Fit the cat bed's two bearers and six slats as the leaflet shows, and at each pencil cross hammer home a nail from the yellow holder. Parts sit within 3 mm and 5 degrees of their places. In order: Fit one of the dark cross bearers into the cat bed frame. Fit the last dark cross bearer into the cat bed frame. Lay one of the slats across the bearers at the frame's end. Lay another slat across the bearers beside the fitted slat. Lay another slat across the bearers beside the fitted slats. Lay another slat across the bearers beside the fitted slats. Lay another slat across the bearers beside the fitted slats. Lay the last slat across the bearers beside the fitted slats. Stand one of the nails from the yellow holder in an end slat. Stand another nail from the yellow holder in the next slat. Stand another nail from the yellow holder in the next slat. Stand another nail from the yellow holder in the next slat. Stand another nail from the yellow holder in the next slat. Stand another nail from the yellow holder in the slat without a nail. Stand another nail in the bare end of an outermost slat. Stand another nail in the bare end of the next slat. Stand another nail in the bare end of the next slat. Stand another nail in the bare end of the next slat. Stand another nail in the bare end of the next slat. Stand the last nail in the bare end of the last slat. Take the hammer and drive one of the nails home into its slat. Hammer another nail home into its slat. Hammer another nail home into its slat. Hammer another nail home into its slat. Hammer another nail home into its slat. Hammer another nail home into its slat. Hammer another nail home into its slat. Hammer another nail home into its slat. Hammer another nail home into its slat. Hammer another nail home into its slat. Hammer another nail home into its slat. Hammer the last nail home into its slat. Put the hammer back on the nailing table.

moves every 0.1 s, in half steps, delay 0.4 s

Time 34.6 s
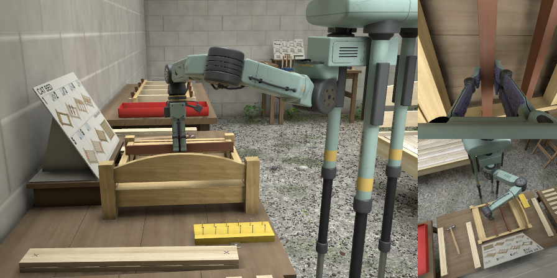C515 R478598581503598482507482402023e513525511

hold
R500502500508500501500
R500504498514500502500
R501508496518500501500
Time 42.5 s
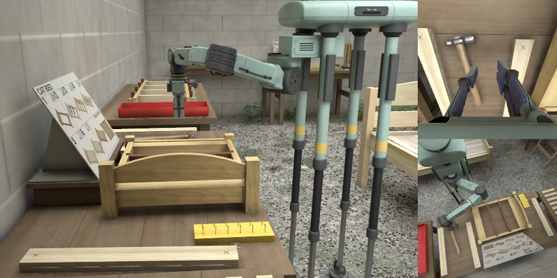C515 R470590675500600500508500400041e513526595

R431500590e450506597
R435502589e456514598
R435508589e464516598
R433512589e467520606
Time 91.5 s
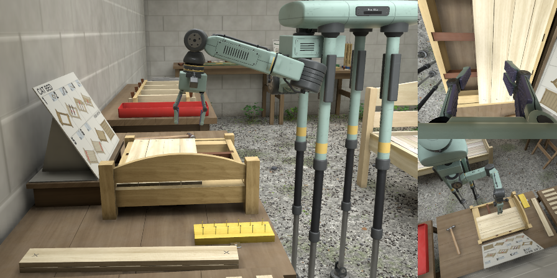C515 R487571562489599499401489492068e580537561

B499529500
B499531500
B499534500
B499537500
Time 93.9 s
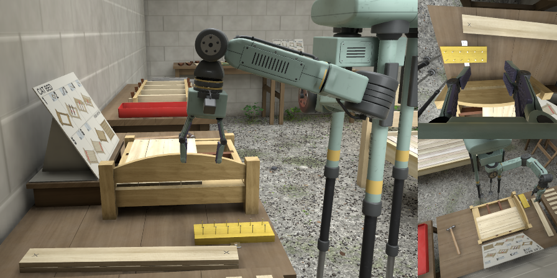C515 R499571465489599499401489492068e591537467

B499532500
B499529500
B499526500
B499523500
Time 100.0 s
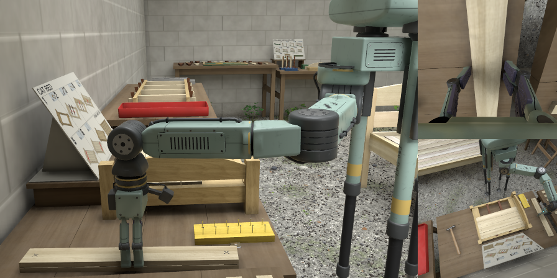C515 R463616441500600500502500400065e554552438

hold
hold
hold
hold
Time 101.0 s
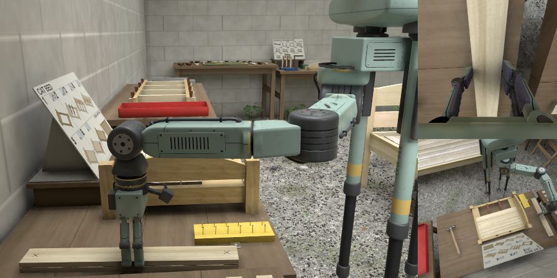C515 R463615441500600500502500400056e554551438

R535392499e529444495
R538388504e529444497
R540392515e529448498
R538402530500504498500e524452502
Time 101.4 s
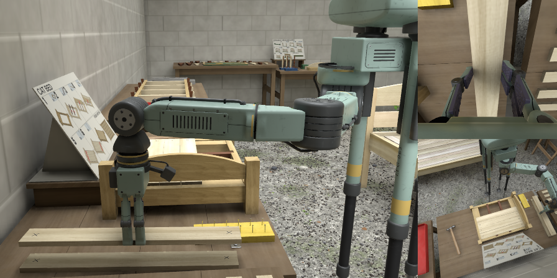C515 R465601442500600500502500400056e556544437

R533430558500518498500e518464503
R525460583500532498500e508480503
R520486600500538498500e500496502
R519494610502540498500e489498504
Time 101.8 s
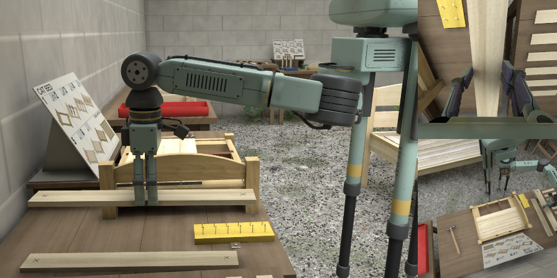C515 R473579443499600500502500400056e562533436

R521500613502540500500e483498507
R520500617502540500500e476498510
R520500619502540500500e470498513
R518498616502538498500e461496518
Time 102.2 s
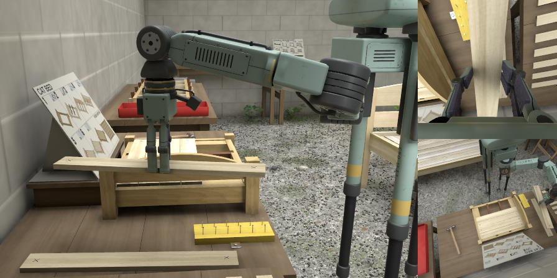C515 R478569458500600499483499401056e564528437

R518500614502538498500e456496521
R518500614500538500500
R518500616500540500500
R518498614502540500500e441496537
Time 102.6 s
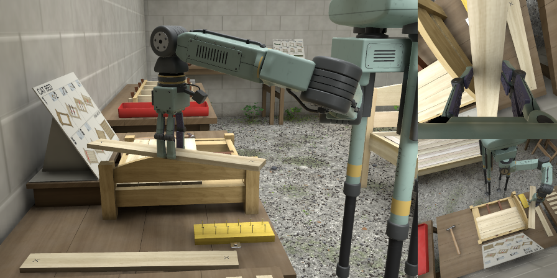C515 R482569482500600500456499410056e560528439

R519498612502540500500e441496541
R520498615502538500500e440492547
R520500615500538500500e437492555
R520500615500538500500e436492561
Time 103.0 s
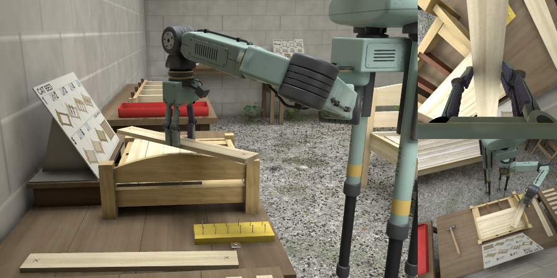C515 R486569506500600499433499426056e549527444

R518498614502538500500e437494567
R519498612502538500500e438496571
R519500612502538500500e441496578
R521504611502538500500e444498582
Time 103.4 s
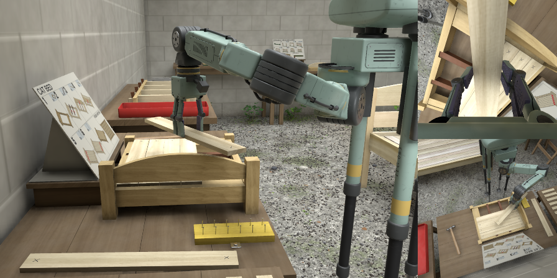C515 R490569529500600499415500447056e536525454

R523522595502534500500e454508570
R527544573502528500500e466516551
R529570537502516500500
R529582507
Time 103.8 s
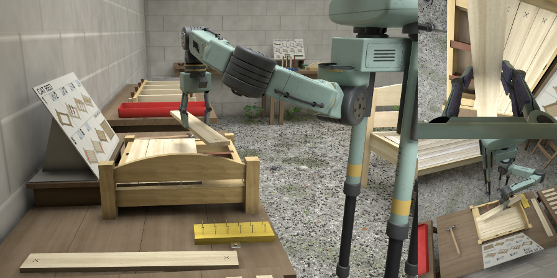C515 R494569553500600500404500473056e523524469

R524572492
R515548492
R507522497
hold
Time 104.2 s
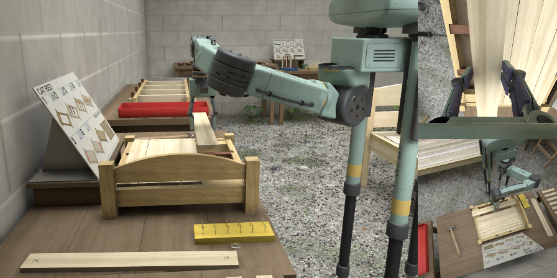C515 R499578568500600500400500492056e515527480

hold
hold
R501512492497500508500
R503524484496500514500e507490491
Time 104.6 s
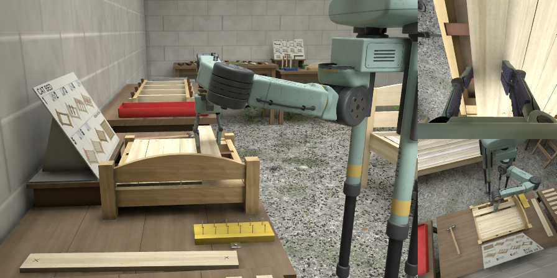C515 R502589567500600500400500492056e515533478

R503528484496500515500e508490489
R502524488498500512500e506498491
R501524492e503504496
R500520498500500502500
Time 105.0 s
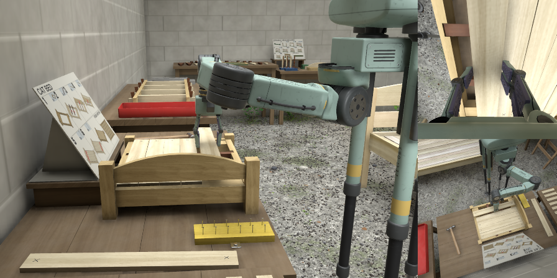C515 R502591566497600499400496492056e515533477

R499514504
R499508508
R499504508
R499502508
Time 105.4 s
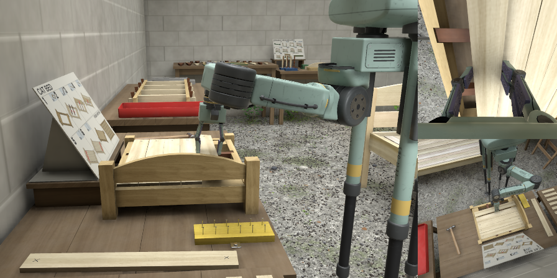C515 R503597564490599497401490492056e516532476

R501500506
hold
R500498500
hold
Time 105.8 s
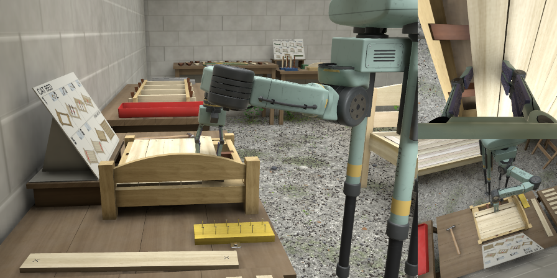C515 R502598566490599498401490492056e516533476

hold
R499498504
hold
R499500504
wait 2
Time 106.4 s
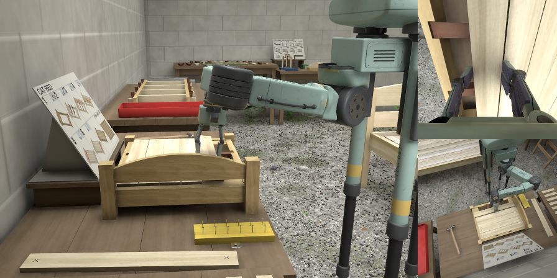C515 R502598566490599498401489492056e515533477

hold
R500498502
R499498504
hold
R502500502
hold
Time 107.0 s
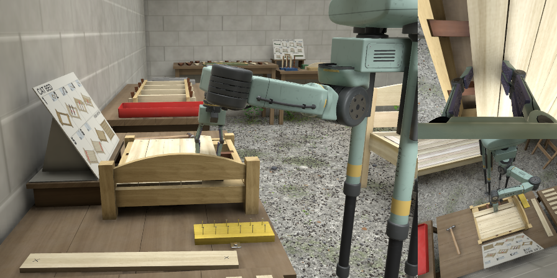C515 R502598567490599498401489492056e515533478

hold
R500490498
R500482498
R500480490
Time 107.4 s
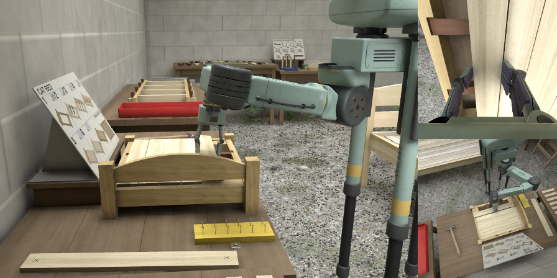C515 R502598567490599497401489492056e514533479

R501486484
R501492478
R503496480
R502498486
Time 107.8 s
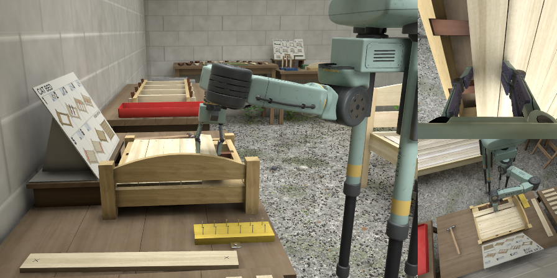C515 R502597567489599497401489492056e515533479

hold
hold
hold
R499504496498500500500
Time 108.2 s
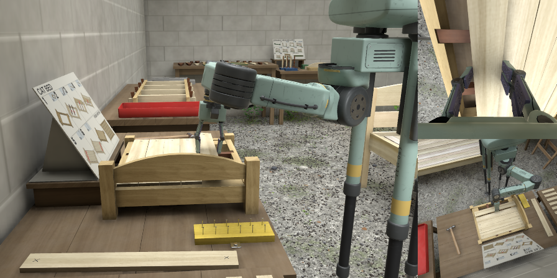C515 R503595563490599498401489492056e517532475

R499512494
R499516496498500500500
R500516498
R501510504
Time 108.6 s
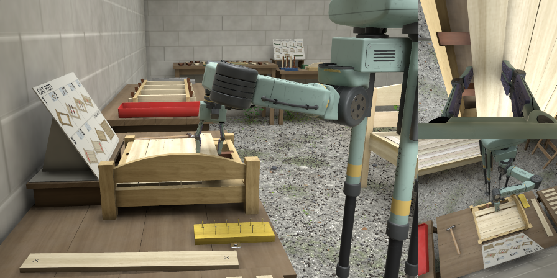C515 R503595563490599497401489492056e517532474

R501502508
R498498510e496492510
R499498508
R501500506
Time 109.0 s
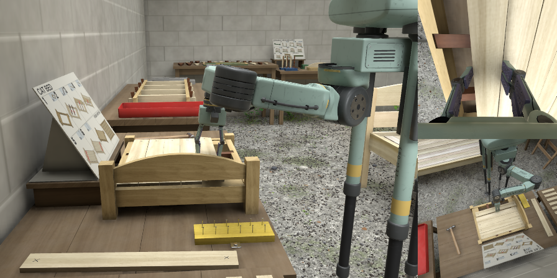C515 R503598562490599496401490493056e517534474

hold
hold
R500502500502500500500
R500506498504500501500
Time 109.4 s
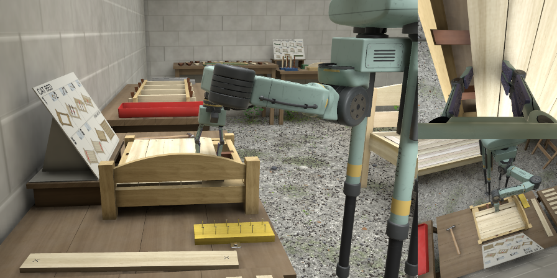C515 R503598563490599496401490493056e516533476

R496504497
R494502497
hold
hold
hold
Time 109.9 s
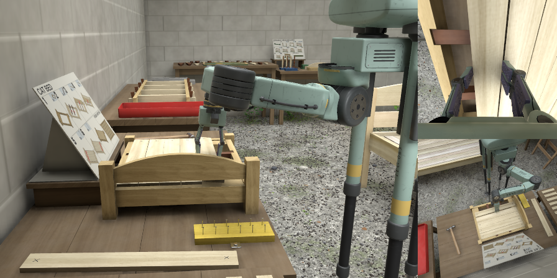C515 R503599563490599497401489492056e516534475

R500500498500500500512
hold
hold
hold
hold
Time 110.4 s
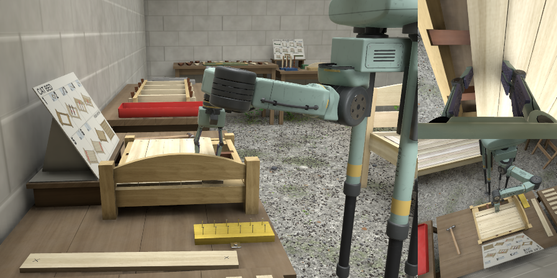C515 R502599563489599498401489492056e517534474

hold
hold
hold
R496500499
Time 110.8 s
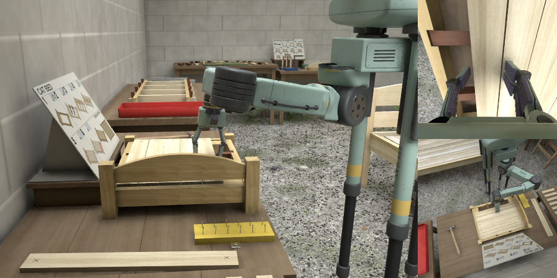C515 R502599563489599498401489492069e517534474

R494500501
R492500501
R492500499
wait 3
R504490501
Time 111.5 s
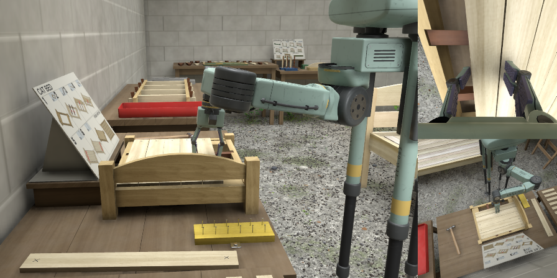C515 R501599563489599498401489492069e517534474

R508476499
R505456493500498500500
R499444482500494500500e517472482
R489434458502486498500e532468465
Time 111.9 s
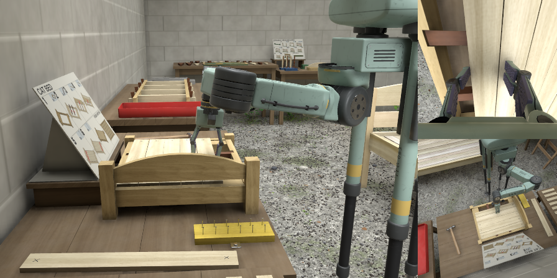C515 R500599563489599498401489492069e517534474

R482432436502480498500
R474434419502478498500
R473440413500476498500
R471454412500474498500e553486448
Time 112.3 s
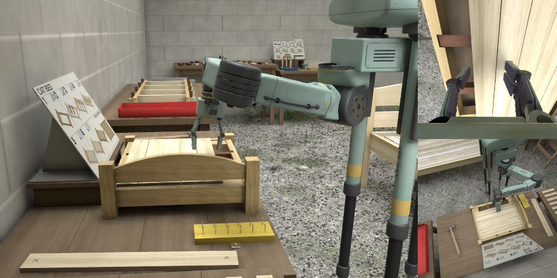C515 R501590560489599498401489490069e519531473

R471468414500472498500e552488452
R473480415500468498500
R473486415500464498500
R472492410500460498500
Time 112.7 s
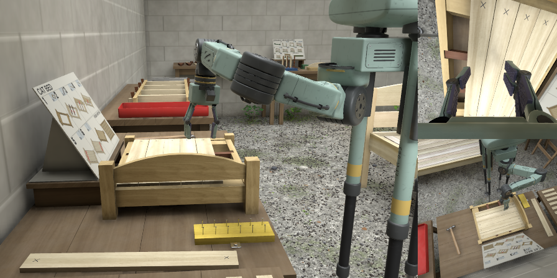C515 R496576544491600498404491473069e529527461

R470496406502460498500e548504463
R469500404502462498500e550500465
R469500404502462498500
R471500404500462498500
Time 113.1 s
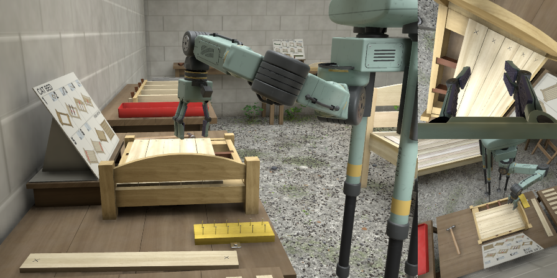C515 R491572526493600497413492452069e539526452

R469500402500462498500
R469500404500462500500e531502483
R469502402500460500500e529498486
R470504408502462498500e522500489
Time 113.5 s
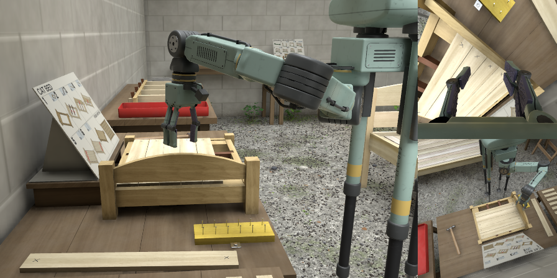C515 R484572506495600498430495429069e549527445

R470508406502462498500e516506490
R472516410500462498500e511510492
R472524410500462498500e507512493
R473536415500468500500e503516494
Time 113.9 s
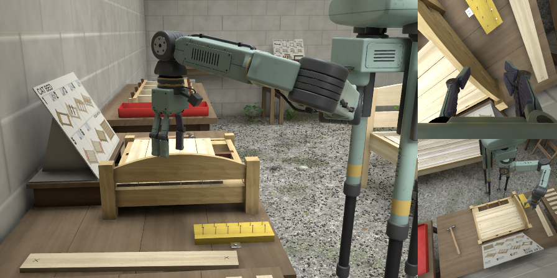C515 R478572486497600498452497412069e555528441

R471548412500474500500e501524494
R472562419500478500500e499534494
R474570423500478500500e495536495
R477574429500480500500e492538497
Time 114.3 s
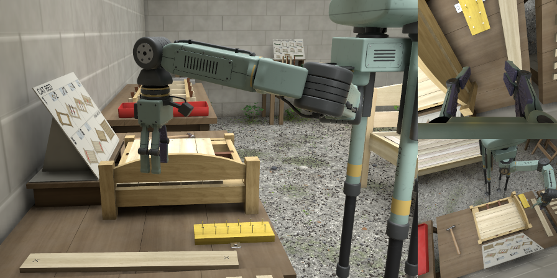C515 R472576467499600499477499403069e557530439

R480572438500484500500e490538498
R485556457500488500500e490530500
R491538470500492502500e494520499
R494516487498496502500
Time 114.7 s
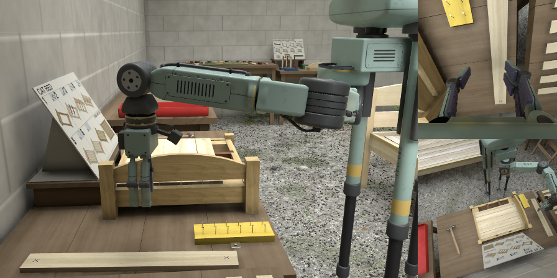C515 R467589450500600500494500400069e557536438

hold
hold
hold
R496512501
